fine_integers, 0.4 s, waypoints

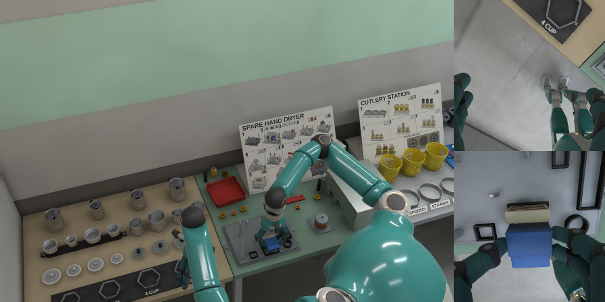R 405 7 929, 0 0 -100, -58 -81 0, 45, tips 0 -31 145, 12 31 146, -12 31 146. L 484 328 1085, 0 0 -100, 0 -100 0, 126, tips 0 75 145, 12 -74 147, -12 -74 147. Base. Camera -95 947 2346, 44 -59 -68, -81 -59 -1
40474,716,92864,-29859,9632,-41,4493,0,-3108,14512,1151,3089,14644,-1152,3100,14650,48443,32766,108526,31413,6,3,12610,0,7514,14545,1151,-7404,14655,-1151,-7405,14655,0,0,0

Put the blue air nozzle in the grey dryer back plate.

40448,819,92162,-29855,9643,-42,3015,0,-1812,14223,1152,2075,14458,-1151,2086,14463,48435,32777,108522,31413,6,1,12610,0,7514,14545,1152,-7404,14655,-1151,-7405,14655,3,3,-3
